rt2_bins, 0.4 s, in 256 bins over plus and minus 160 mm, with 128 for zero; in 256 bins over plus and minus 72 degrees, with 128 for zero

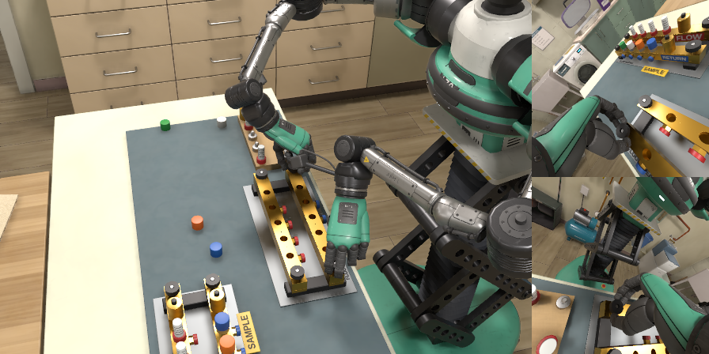R 405 -120 78, -1 0 -100, -88 47 1, 23, tips 15 28 124, 24 67 125, 7 64 126, -10 40 66, -22 39 59. L 438 176 77, 0 -1 -100, -49 -87 1, 24, tips 15 -26 124, 24 -65 126, 6 -66 125, -10 -40 66, -21 -39 59. Base. Camera 821 857 945, -26 -72 -65, -94 34 0

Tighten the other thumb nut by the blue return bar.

0 128 128 128 128 128 128 240 129 136 125 127 126 127 128 125 126 128 128 126 129 129 126 128 129 128 128 127 128 205 128 125 128 128 129 128 128 131 128 128 128 128 128 128 128 128 128 128
